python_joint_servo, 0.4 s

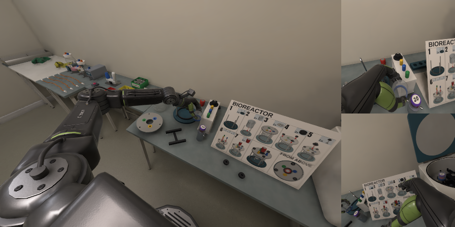R joints -2 56 33 128 -99 71 -117, 420 -308 1140, 29 77 -58, 93 -36 -1, 96, tips 15 -12 123, 21 106 124, 4 106 125, -13 107 122, -28 104 102. L joints 76 52 -87 97 67 -35 67, 575 140 981, 2 -58 -82, -100 -3 -1, 37, tips 15 -20 124, 24 -72 125, 6 -72 125, -11 -42 56, -22 -42 51. Torso joints 458. Base. Head 30 44. Camera 94 40 1432, 63 36 -69, 50 -87 0
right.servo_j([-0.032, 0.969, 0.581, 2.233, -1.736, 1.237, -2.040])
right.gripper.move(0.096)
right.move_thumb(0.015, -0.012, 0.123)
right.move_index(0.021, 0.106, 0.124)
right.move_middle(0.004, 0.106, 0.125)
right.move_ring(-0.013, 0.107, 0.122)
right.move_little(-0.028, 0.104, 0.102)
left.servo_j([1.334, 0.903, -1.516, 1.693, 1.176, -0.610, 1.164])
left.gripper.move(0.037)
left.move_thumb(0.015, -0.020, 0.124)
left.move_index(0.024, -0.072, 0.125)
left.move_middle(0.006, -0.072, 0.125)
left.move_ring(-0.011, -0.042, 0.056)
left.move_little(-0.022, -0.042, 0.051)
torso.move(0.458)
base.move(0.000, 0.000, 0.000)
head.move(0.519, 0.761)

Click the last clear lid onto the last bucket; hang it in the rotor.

left.servo_j([1.296, 0.865, -1.497, 1.766, 1.012, -0.656, 1.332])
left.gripper.move(0.023)
left.move_thumb(0.016, -0.041, 0.119)
left.move_index(0.023, -0.061, 0.123)
left.move_middle(0.006, -0.061, 0.122)
left.move_ring(-0.011, -0.043, 0.056)
